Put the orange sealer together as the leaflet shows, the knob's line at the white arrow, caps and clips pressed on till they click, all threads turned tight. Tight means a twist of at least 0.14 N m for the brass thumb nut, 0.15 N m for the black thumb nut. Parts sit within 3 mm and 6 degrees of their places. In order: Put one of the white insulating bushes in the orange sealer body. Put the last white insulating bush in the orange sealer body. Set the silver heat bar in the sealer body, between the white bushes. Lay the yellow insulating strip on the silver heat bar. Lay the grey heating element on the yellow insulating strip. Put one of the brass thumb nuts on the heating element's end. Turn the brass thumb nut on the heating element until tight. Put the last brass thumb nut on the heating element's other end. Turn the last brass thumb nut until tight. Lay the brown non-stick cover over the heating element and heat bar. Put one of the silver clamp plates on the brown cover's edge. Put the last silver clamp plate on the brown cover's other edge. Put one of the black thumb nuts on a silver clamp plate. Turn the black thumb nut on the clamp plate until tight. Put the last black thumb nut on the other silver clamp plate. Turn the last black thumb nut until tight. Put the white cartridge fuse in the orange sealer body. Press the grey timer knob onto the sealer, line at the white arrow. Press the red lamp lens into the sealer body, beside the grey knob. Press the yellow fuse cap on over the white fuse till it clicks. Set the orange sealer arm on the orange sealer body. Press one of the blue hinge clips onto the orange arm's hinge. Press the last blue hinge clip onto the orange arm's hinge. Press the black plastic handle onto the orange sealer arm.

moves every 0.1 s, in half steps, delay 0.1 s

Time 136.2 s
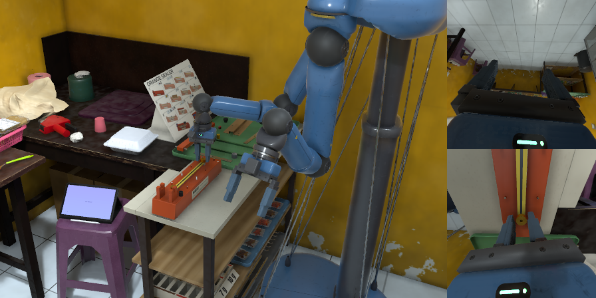C526 R483712651501600500401501513028e561661667 L515665499465583456578500438094e573669572

R500498500500392500500
R502498501500392500500
R500500500500390500500
R500500500500390500500
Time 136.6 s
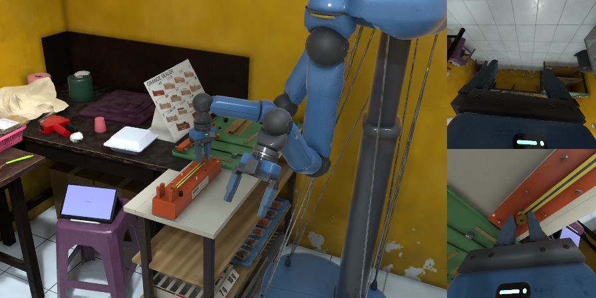C526 R483711651501600500424501435028e561661667 L515665499465583456578500438094e573669572

R500500500500390500500
R500500500500392500500
R500500500500392500500
R500500500500390500500
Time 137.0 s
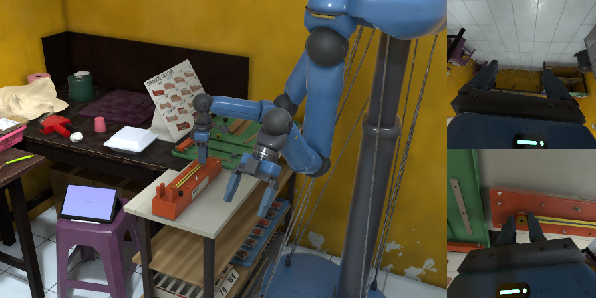C526 R483712651500600500498500400028e561661667 L515665499465583456578500438094e573669572

R500500500500390500500
R500498500500392500500
R502498501500392500500
R502500501500392500500
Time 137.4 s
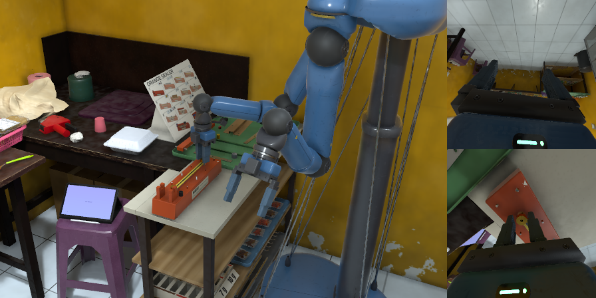C526 R483712651500600500573500432028e561661667 L515665499465583456578500438094e573669572

R500500500502390501500
R500500500502390501500
R500500500500392500500
R500500500500392500500
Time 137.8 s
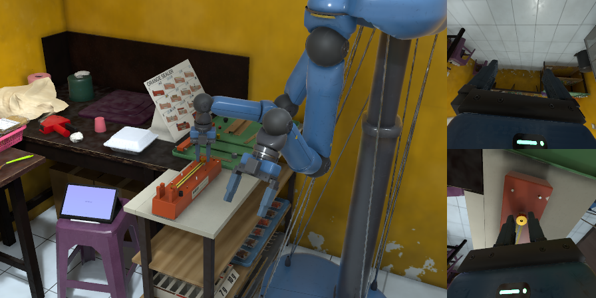C526 R483712651499600501600500509028e561661667 L515665499465583456578500438094e573669572

R500498500500390500500
R500498500500394500500
R500500500500412500500
R500500500500434500472
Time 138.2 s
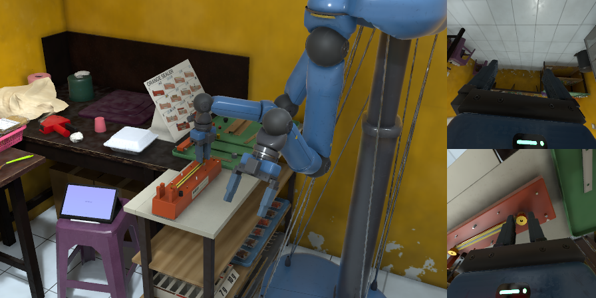C526 R483712651499600500561500579028e562661667 L515665499465583456578500438094e573669572

R500500500500464500500
hold
hold
hold
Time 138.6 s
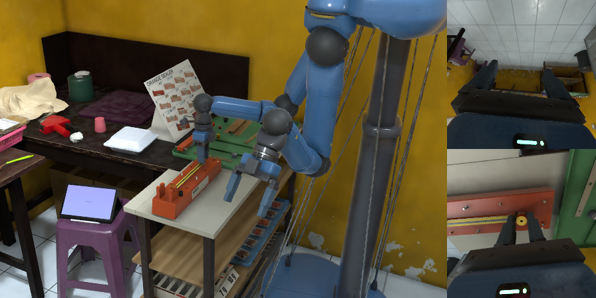C526 R483712651500600500534500594020e561661667 L515665499465583456578500438094e573669572

hold
R500498500500504500500
R500498500500526500500
R500498500500552500500
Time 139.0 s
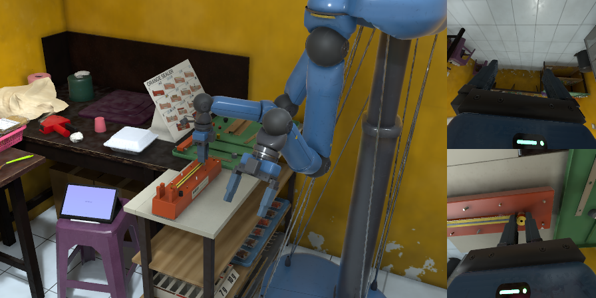C526 R483712651500600500537500593019e561661667 L515665499465583456578500438094e573669572

R500498500500578500500
R500498500500600500500
R500498500500608500500
R500498500500608500500
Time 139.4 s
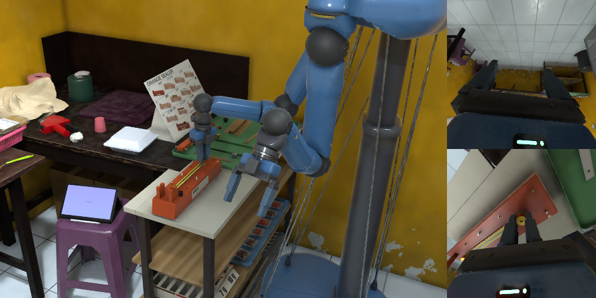C526 R483712651500600500586500551019e561661667 L515665499465583456578500438094e573669572

R500500500500608500500
R500500500500610500500
R500500500500610500500
R500500500500608500500
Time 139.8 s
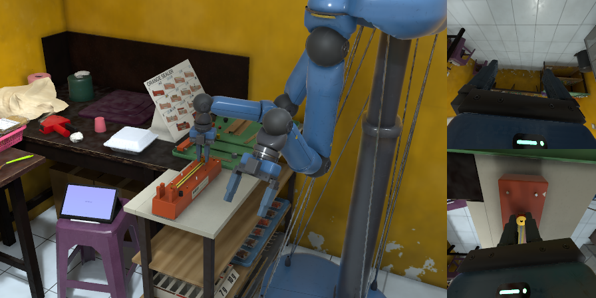C526 R483712651500600500595500470019e561661667 L515665499465582456578500438094e573669572

R500500500500608500500
R500500500500610500500
R500500500500610500500
R500500500500610500500
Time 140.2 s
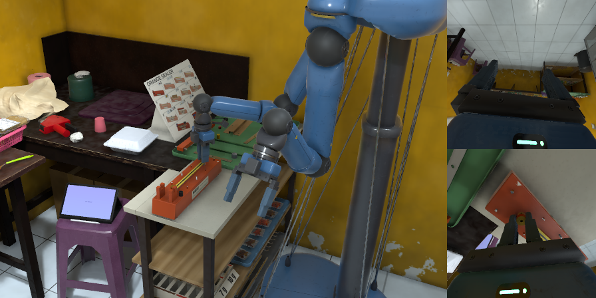C526 R483712651500600500542500409019e561661667 L515665499465583456578500438094e573669572

R500500500500608500500
R500500500500608500500
R500500500500610500500
R500500500500610500500
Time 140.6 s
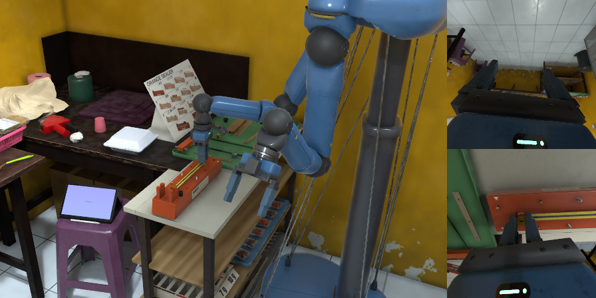C526 R483712651501600500461500408019e561661667 L515665499465583456578500438094e573669572

R500500500500608500500
R500500500500608500500
R500500500500610500500
R500500500500610500500
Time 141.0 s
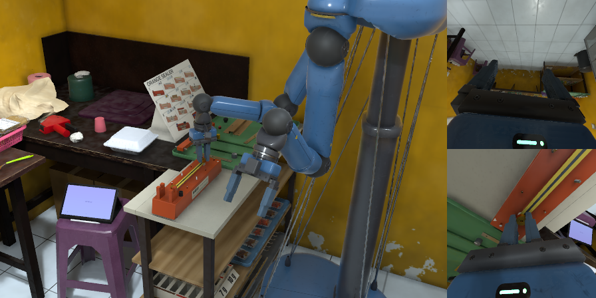C526 R483712651501600499405500468019e561661667 L515665499465583456578500438094e573669572

R500500500500608500500
R500500500500608500500
R500500500500610500500
R500500500500606500500
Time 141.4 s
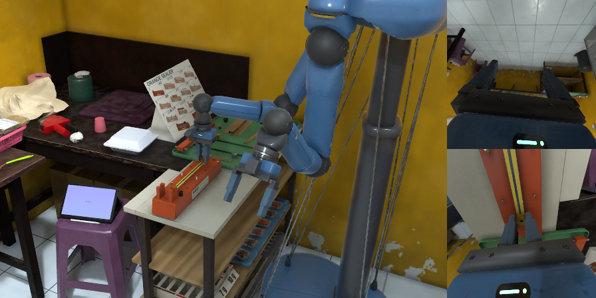C526 R483712651500600499413500549019e561661667 L515665499465583456578500438094e573669572

R500500500500588500500
R500500500500566500500
R500500500500536500500
hold
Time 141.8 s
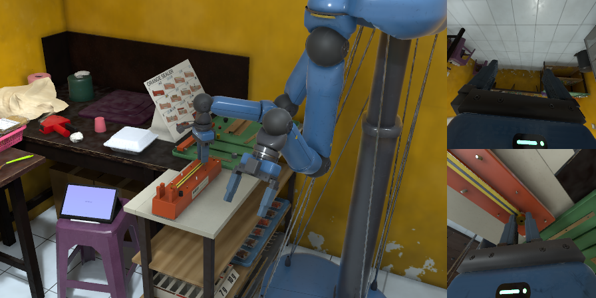C526 R483712651500600499456500590019e561661667 L515665499465583456578500438094e573669572

hold
R500500500500500500510
R500500500500500500509
hold
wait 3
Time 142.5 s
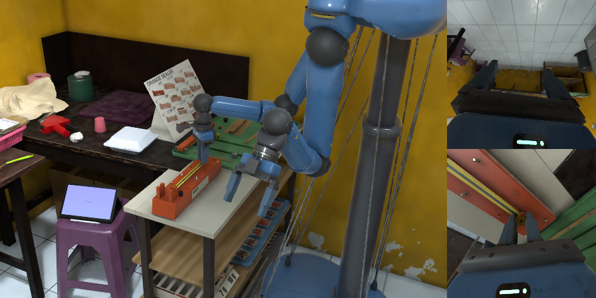C526 R483712651500600499457500590028e561661667 L515665499465583456578500438094e573669572

R500498500500496500500
R502498501500474500500
R500500500500448500500
R500500500500422500500
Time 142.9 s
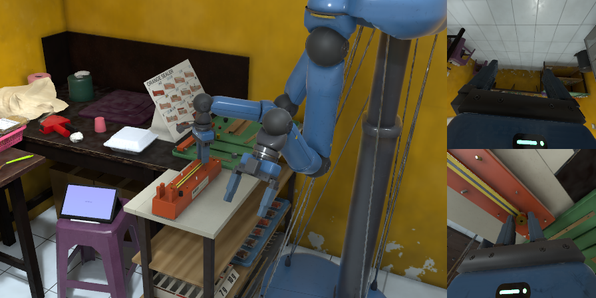C526 R483712651500600499450500586028e561661667 L515665499465583456578500438094e573669572

R500500500500400500500
R500500500500392500500
R500500500500392500500
R502498501500392500500
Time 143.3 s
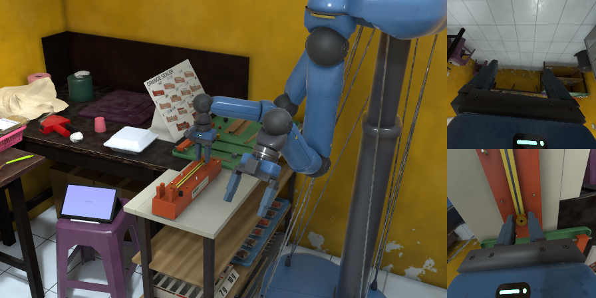C526 R483712651500600499406500533028e561661667 L515665499465583456578500438094e573669572

R502498501500392500500
R500500500500390500500
R500500500500390500500
R500500500500392500500
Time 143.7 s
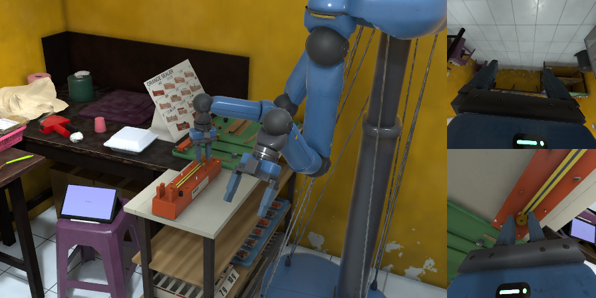C526 R483712651501600500412500452028e561661667 L515665499465583456578500438094e573669572

R500500500500390500500
R500500500500390500500
R500498500500392500500
R500498500500392500500
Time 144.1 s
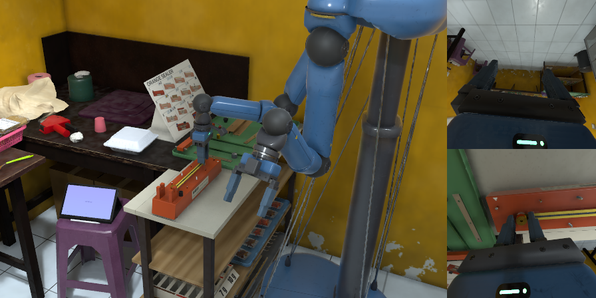C526 R483712651500600500478500403028e561661667 L515665499465583456578500438094e573669572

R500500500500390500500
R500500500502390501500
R500500500502392501500
R500500500500392500500
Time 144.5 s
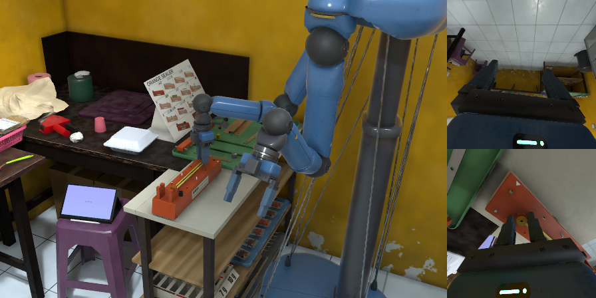C526 R483712651500600501557500418028e561661667 L515665499465583456578500438094e573669572

R500500500500390500500
R500498500500390500500
R500498500500392500500
R500500500500392500500
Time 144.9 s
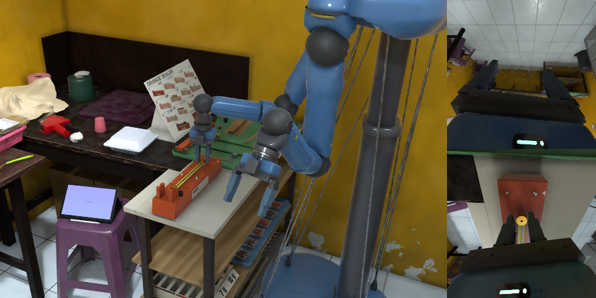C526 R483712651500600500599500488028e561661667 L515665499465583456578500438094e573669572

R502500501500390500500
R502500501500392500500
R500500500500394500500
R500500500500412500500
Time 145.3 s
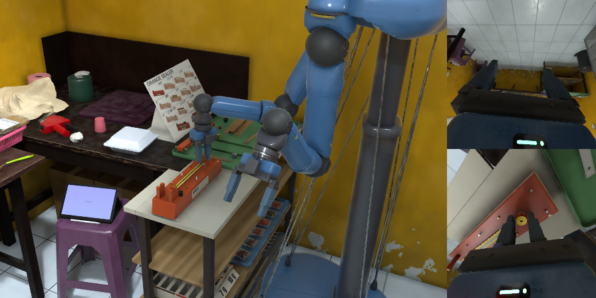C526 R483712651500600500575500566028e562661667 L515665499465583456578500438094e573669572

R500498500500436500472
R500498500500464500500
hold
hold
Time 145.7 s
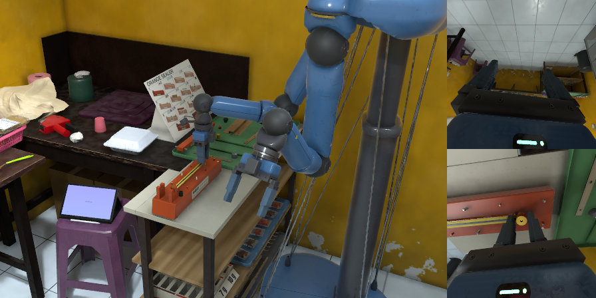C526 R483712651500600500534500594028e561661667 L515665499465583456578500438094e573669572

hold
hold
R500500500500504500500
R500500500500526500500
R500500500500552500500
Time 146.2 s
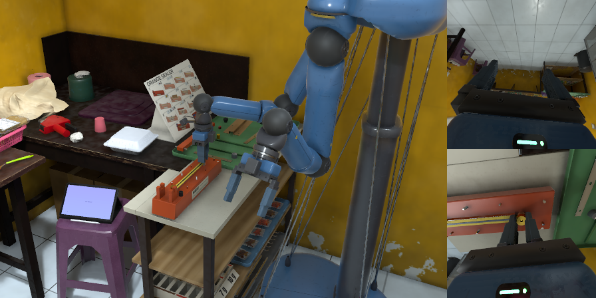C526 R483712651500600500535500594019e561661667 L515665499465583456578500438094e573669572

R500500500500580500500
R500500500500600500500
R500500500500606500500
R500500500500608500500
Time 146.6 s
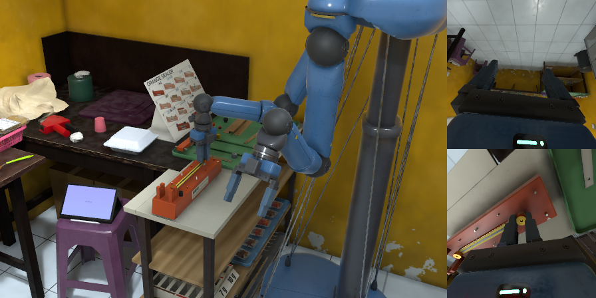C526 R483712651500600500580500560019e561661667 L515665499465583456578500438094e573669572

R500500500500610500500
R500500500500610500500
R500500500500608500500
R500500500500608500500
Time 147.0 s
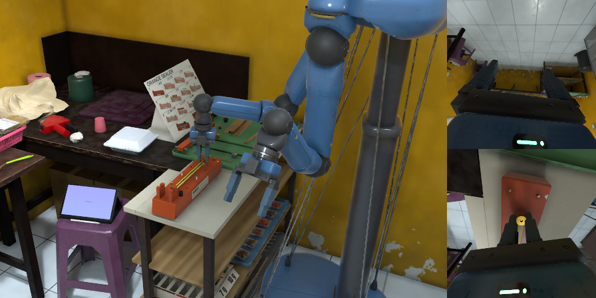C526 R483712651500600500598500481019e561661667 L515665499465583456578500438094e573669572

R500500500500610500500
R500500500500610500500
R500500500500608500500
R500500500500608500500
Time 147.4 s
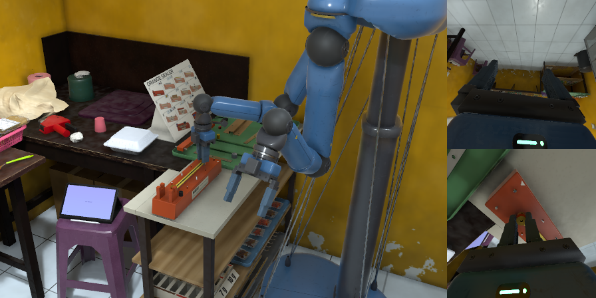C526 R483712651500600500551500414019e561661667 L515665499465583456578500438094e573669572

R500500500500610500500
R500500500500610500500
R500500500500610500500
R500500500500608500500
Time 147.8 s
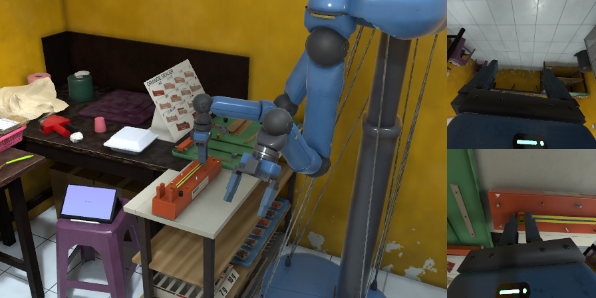C526 R483712651501600500470500405019e561661667 L515665499465583456578500438094e573669572

R500500500500608500500
R500500500500610500500
R500500500500610500500
R500500500500608500500
